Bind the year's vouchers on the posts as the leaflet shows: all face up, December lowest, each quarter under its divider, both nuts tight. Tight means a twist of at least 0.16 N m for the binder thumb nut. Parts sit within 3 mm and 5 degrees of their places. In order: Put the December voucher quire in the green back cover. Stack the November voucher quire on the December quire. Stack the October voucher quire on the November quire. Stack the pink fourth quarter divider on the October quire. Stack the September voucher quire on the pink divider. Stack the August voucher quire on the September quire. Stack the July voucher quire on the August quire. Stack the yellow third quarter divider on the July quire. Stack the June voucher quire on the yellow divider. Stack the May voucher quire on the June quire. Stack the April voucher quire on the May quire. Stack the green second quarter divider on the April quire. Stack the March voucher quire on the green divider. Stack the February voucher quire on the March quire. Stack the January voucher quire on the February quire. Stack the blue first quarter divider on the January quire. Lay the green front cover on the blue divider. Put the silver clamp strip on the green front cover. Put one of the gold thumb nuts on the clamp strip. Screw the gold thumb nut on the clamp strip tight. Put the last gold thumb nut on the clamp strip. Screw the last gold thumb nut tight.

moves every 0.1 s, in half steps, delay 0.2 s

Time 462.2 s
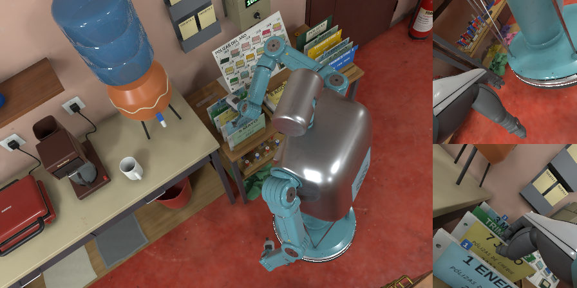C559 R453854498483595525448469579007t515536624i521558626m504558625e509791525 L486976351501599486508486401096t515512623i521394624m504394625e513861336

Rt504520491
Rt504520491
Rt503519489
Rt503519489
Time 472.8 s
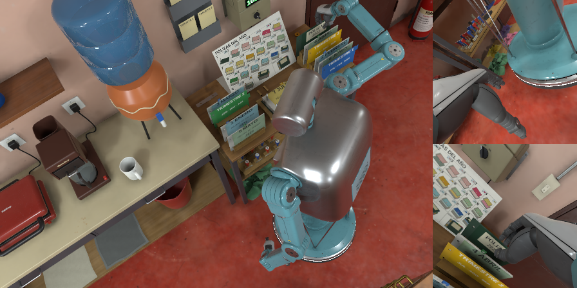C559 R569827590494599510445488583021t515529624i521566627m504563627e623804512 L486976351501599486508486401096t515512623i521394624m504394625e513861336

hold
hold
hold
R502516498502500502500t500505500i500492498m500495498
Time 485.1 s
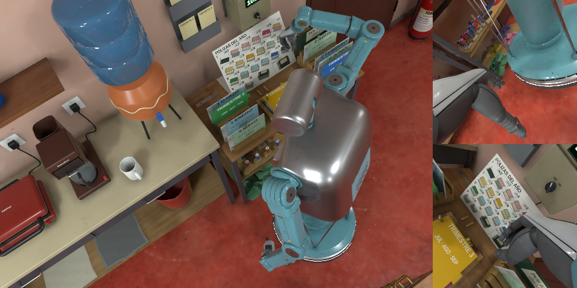C559 R527832562516598485428521566019t514529624i521564626m504561627e605791531 L486976351501599486508486401096t515512623i521394624m504394625e514861336

hold
B501500499
B504501489
B509502472
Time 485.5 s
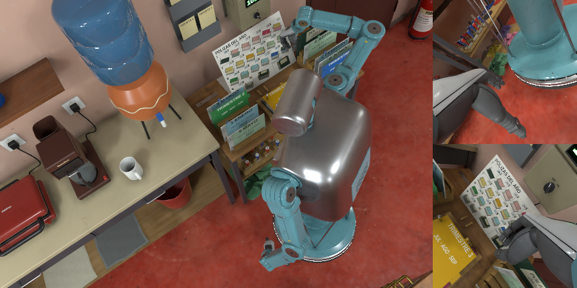C559 R528831563515598486428521566019t514529624i521564626m504561627e606791531 L486976351501599486508486401096t515512623i521394624m504394625e514861336

B515504456
B520505445
B521505442
B519504446
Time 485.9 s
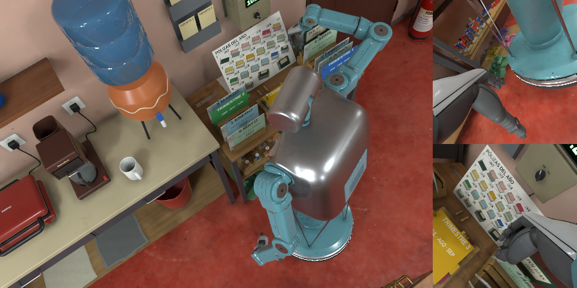C559 R538831565514598484435521573019t514529624i521564626m504561627e611791527 L476976359499599486498486401096t515512623i521394624m504394625e505861340

B515503458
B509502476
hold
hold
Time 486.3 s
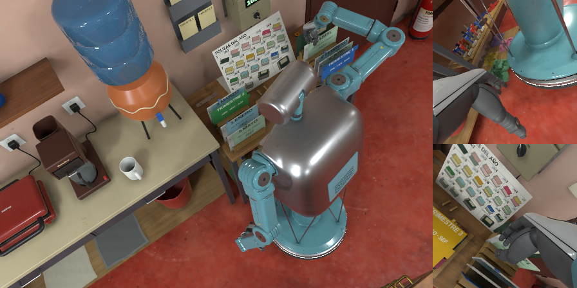C559 R554831568511598482446521582019t514529624i521564626m504561627e622791518 L462976373498599486483486402096t515512623i521394624m504394625e486861351

hold
hold
hold
hold
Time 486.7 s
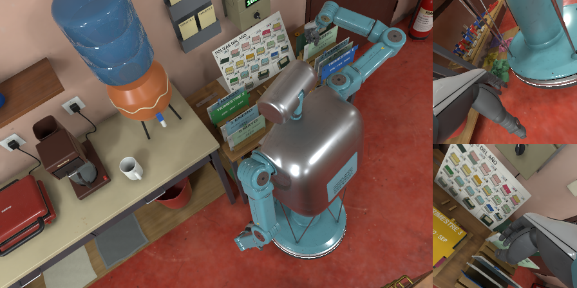C559 R555831568512598482446521582019t514529624i521564626m504561627e623791518 L462976373497599486483486402096t515512623i521394624m504394625e485861352

R520502500507500505500t501501500i500495499m500497498
R542506502515500511500t501504500i500494499
R564510502523500514500
R577512503528500518500t500504501
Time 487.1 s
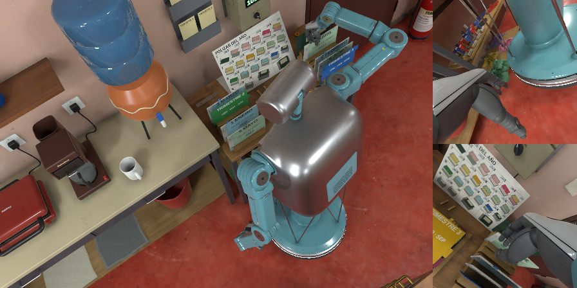C559 R557832568509599486446517582016t515529624i521561626m504559626e624791516 L462976373498599486483486402096t515512623i521394624m504394625e485861352

R581516503528500520500t500503500
R576520501528500520500t500499500e539526396
R566530494528500520500t500504499i500497499m500498500e527536401
R553540489528500520500t500502500i500500501m500499500e518540408
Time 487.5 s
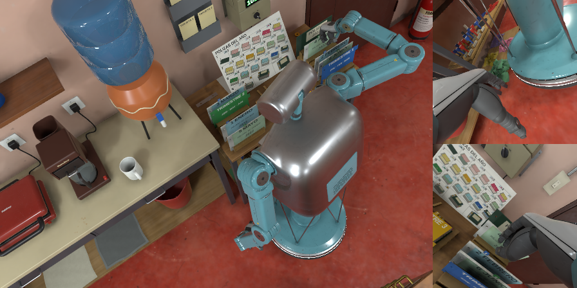C559 R573835570497600505445494583009t515534624i521558625m504558625e635792496 L462976373497599486483486402096t515512623i521394624m504394625e485861352

R535542485524500516500t500504500i500499500e508536429
R519538486517500510500t501507498i499495498m500498499
R507524491509500505500t500499500i500501499m500501500
Rt500498501i500503501
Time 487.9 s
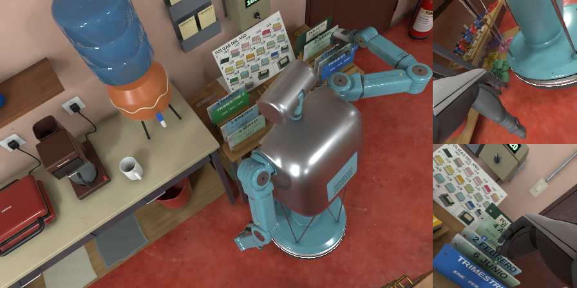C559 R582843568484596524447472580005t515537624i521556625m504557625e639800477 L462976373497599486483486402096t515512623i521394624m504394625e485861352

hold
hold
R498514502
R496528502
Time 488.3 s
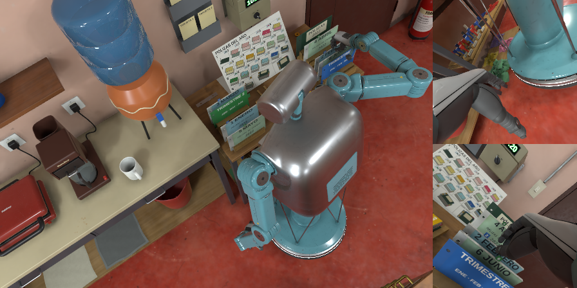C559 R582845567483595526448469579007t515536625i521558626m504558625e639802474 L462976373497599486483486402096t515512623i521394624m504394625e485861352

R496530502
R498526502
R500524500
R500524500e498510502
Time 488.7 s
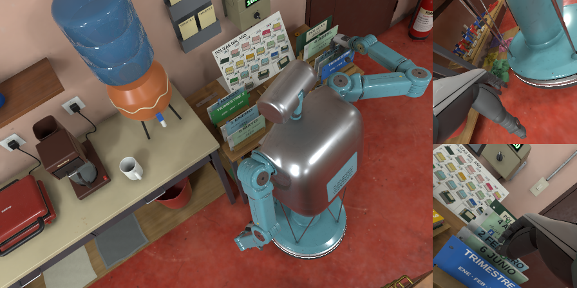C559 R582850568483595526448469579007t515536625i521558626m504558625e639803475 L462976373497599486483486402096t515512623i521394624m504394625e485861352

R500522500e498514500
R500520500
R500516500
R500514500
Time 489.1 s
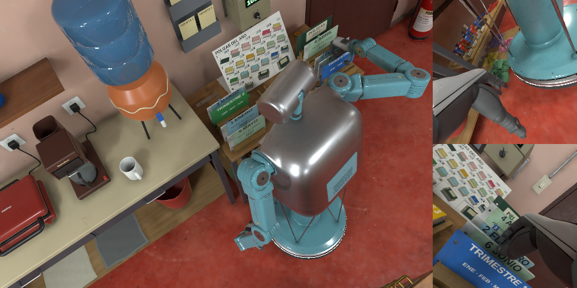C559 R582855568483595526448469579007t515536625i521558626m504558625e639805475 L462976373497599486483486402096t515512623i521394624m504394625e485861352

R502512498
R504512496
hold
hold
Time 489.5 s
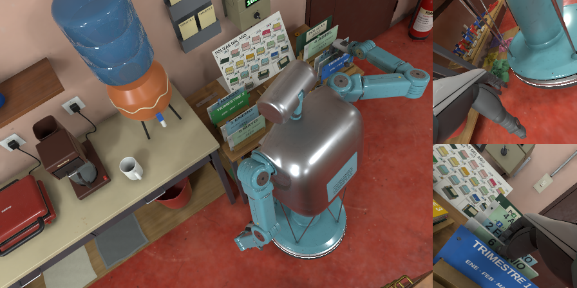C559 R582857567483595526448469579007t515536625i521558626m504558625e639806475 L462976373497599486483486402096t515512623i521394624m504394625e485861352

hold
Rt503520492
Rt504521492
Rt504520491
Rt503519490
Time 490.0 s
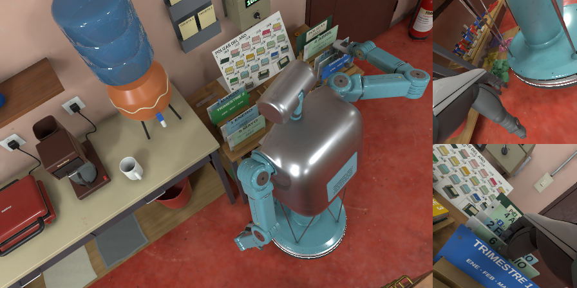C559 R582858567483595526448469579003t516540623i521558626m504558625e639806475 L462976373497599486483486402096t515512623i521394624m504394625e485861352

R498500502t503519489
Rt503519489i500496499
Rt503519489
Rt503519489m500496499
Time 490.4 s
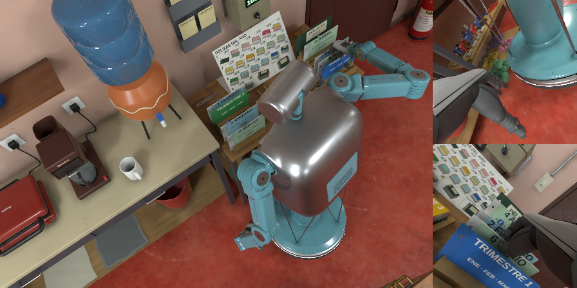C559 R582858567483595526448469580000t517548620i521562627m504562626e639806475 L462976373497599486483486402096t515512623i521394624m504394625e485861352

hold
hold
R502486498
R505472493
R503452494e503482488
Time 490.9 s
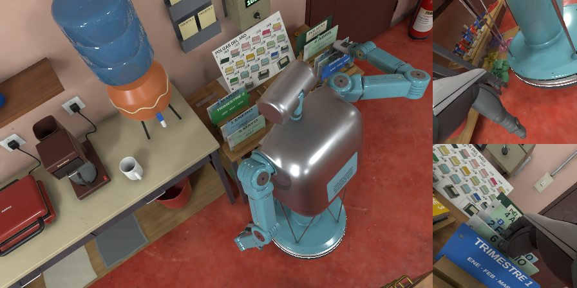C559 R583858567483595526448469579000t518550620i522563627m504563627e639806475 L462976373497599486483486402096t515512623i521394624m504394625e485861352

R502438496498500500500t502515491i499492498e503480492
R493428507491500495500t502514492m500494498e502474518
R484424520485500489500e499462550
R475428530476500484500m500495499e493456579
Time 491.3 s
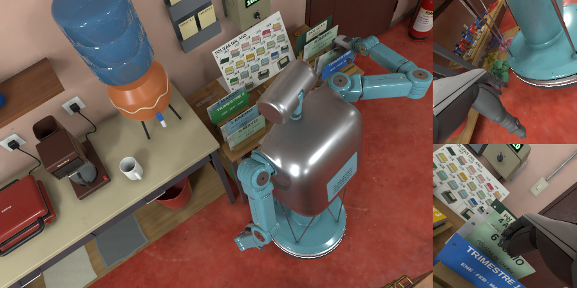C559 R583847566483595525448470580000t518553618i521565627m504565628e639802472 L462976373497599486483486402096t515512623i521394624m504394625e485861352

R469432539472500480500t502512493i500490498e483456600
R466436541470500479500e468464615
R463438540468500479500
R461448532468502479500
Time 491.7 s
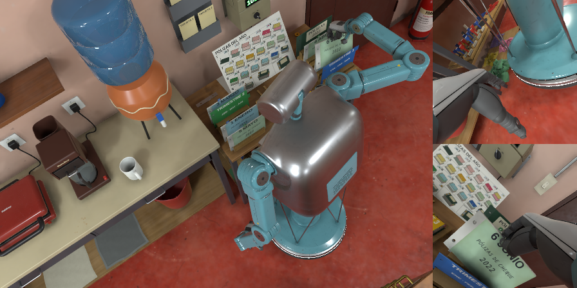C559 R578832572495600507445491583000t518554618i522566628m504565628e638793488 L462976373497599486483486402096t515512623i521394624m504394625e485861352

R456460520470500479500
R446476507470500479500
R437492494470500479500
R428512479470500479500
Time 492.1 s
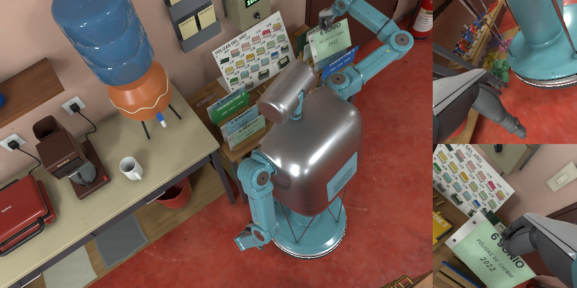C559 R570822577510598484446519582000t518554618i522566628m504565628e627789511 L462976373497599486483486402096t515512623i521394624m504394625e485861352

R420526465470500479500
R416534460470500479500
R414536458470500479500
R414538456468500479500
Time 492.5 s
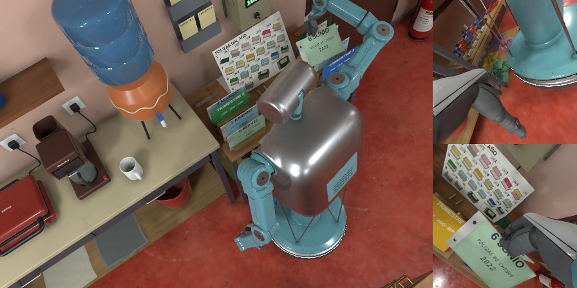C559 R555825571524590463451545575000t518554618i522566628m504565628e613791528 L462976373497599486483486402096t515512623i521394624m504394625e485861352

R414538456468500479500
R416540456468500479500e403518539
R416544456468498481500e408516529
R419546453468496485500e412512522
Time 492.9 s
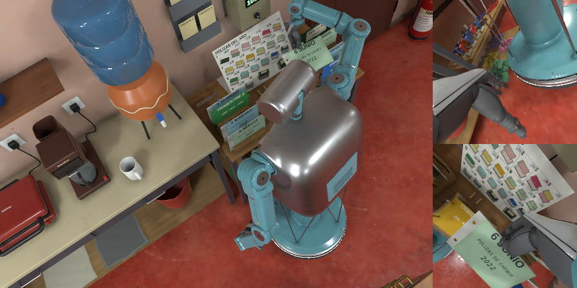C559 R537833561537573443460568561000t518554618i522566628m504565628e594795539 L462976373497599486483486402096t515512623i521394624m504394625e485861352

R423552453469494491500e419520514
R427556452467492495500e422528507
R433562452466492499500
R446564461472494501500
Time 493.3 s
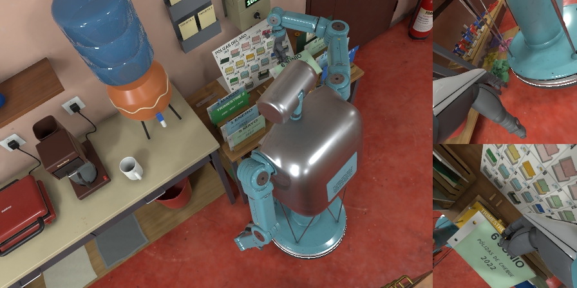C559 R520842550546554430465584542000t518554618i522566628m504565628e574799544 L462976373497599486483486402096t515512623i521394624m504394625e485861352

R463560471480494502500
R480548484
R493534495
R500518500
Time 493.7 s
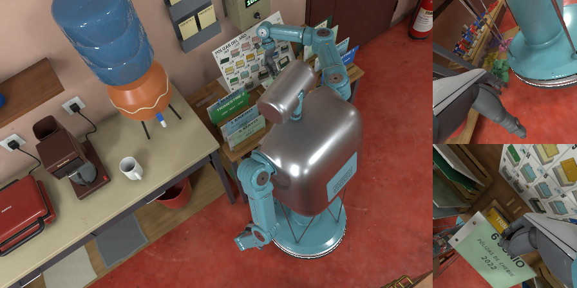C559 R510855543550540423463590524000t518554618i522566628m504565628e561807544 L462976373497599486483486402096t515512623i521394624m504394625e485861352

hold
hold
hold
R500504500502500498500
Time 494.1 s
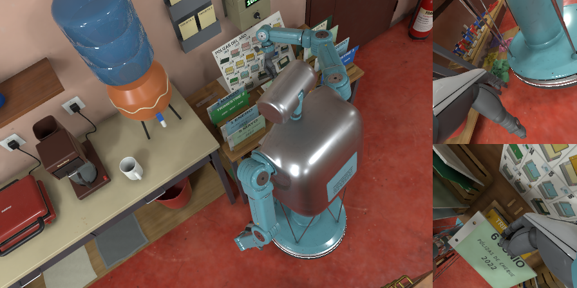C559 R510858542550541423463590524000t519554618i522566628m504565628e560809544 L462976373497599486483486402096t515512623i521394624m504394625e485861352

R498508500505500493500
R498514498511500489500
R498516498513500489500
R498518498507498493500
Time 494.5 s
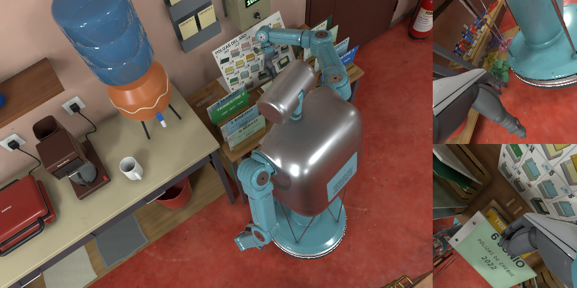C559 R509860542551541424466590527000t519554618i522566628m504565628e559809544 L462976373497599486483486402096t515512623i521394624m504394625e485861352

R500518500
R500518500500500498500
R500518500
R500518500
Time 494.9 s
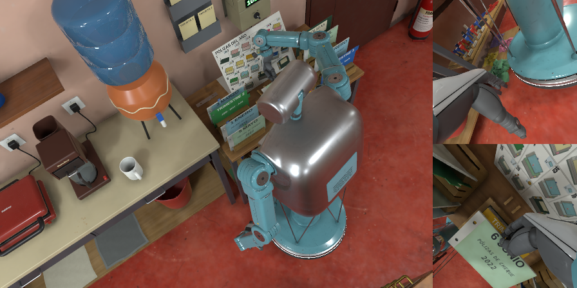C559 R509864542553543427470590531000t519554618i522566628m504565628e558810543 L462976373497599486483486402096t515512623i521394624m504394625e485861352

R500516500
R500512500
R500510500
hold
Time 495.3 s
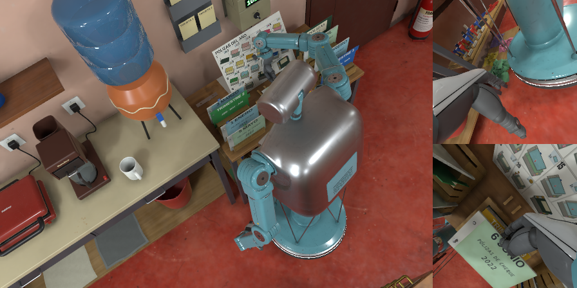C559 R509867542553542427470590531000t519554618i522566628m504565628e557811543 L462976373497599486483486402096t515512623i521394624m504394625e485861352

hold
hold
R500512498504500500500
R500524498
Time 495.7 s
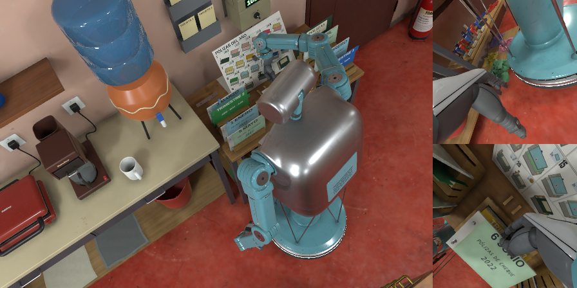C559 R509868542553542427470590531000t518554618i522566628m504565628e557812543 L462976373497599486483486402096t515512623i521394624m504394625e485861352

R500528498504498500500
R498526500506498497500
R498516498
hold
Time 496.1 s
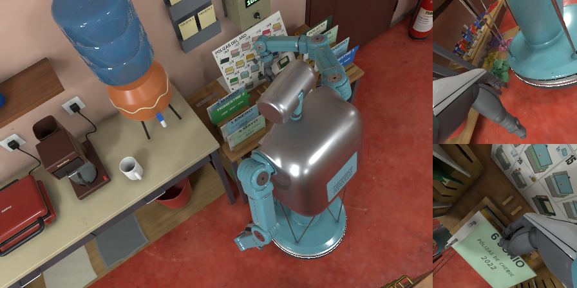C559 R509873542554545429470589533000t519554618i522566628m504565628e556813542 L462976373497599486483486402096t515512623i521394624m504394625e485861352

R502500500
hold
Rt498489504i500499500m500500501
Rt499489503i500499500m500499500
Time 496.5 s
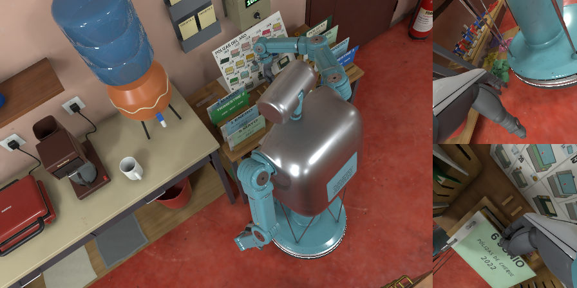C559 R509874542554545429471589534000t519554618i522566628m504565628e556814542 L462976373497599486483486402096t515512623i521394624m504394625e485861352

Rt500489502i500501500m500499499
R500500500t499490502i500500499
Rt498488502i500499500
Rt498492501i500499500
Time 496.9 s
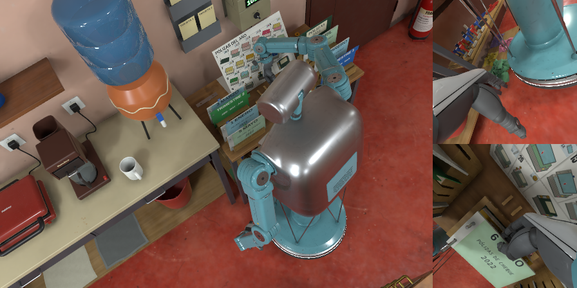C559 R509874542554545429471589534009t518543621i522567628m504565628e556814542 L462976373497599486483486402096t515512623i521394624m504394625e485861352

Rt499497500
hold
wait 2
R496500504502500502500
R493500511504500504500
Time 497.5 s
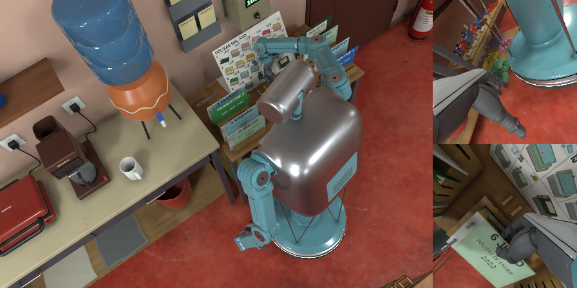C559 R509874542554545429471589534017t516534622i522566628m504565628e556814542 L462976373497599486483486402096t515512623i521394624m504394625e485861352

R489500515504500504500
R488500517506500503500
R488500517507500505500
R488498517509500505500
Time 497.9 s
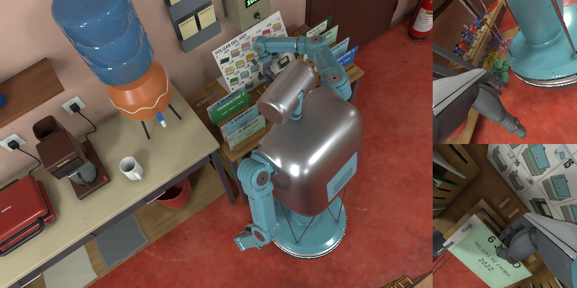C559 R508875544553548430469588537016t516534622i522566628m504565628e555814542 L462976373497599486483486402096t515512623i521394624m504394625e485861352

R488480519513500509500t499497501e507478505
R488456519517500512500t499496502
R499426510519502514500t499496502
R510404501519506512500
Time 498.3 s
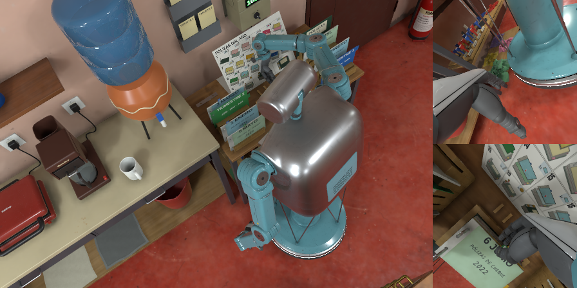C559 R505872549551556435464583543018t515533622i522566628m504565628e554812542 L462976373497599486483486402096t515512623i521394624m504394625e485861352

R517394492521512512500
R519398484521516512500t500499500
R508416473523518512500
R497436464525520512500
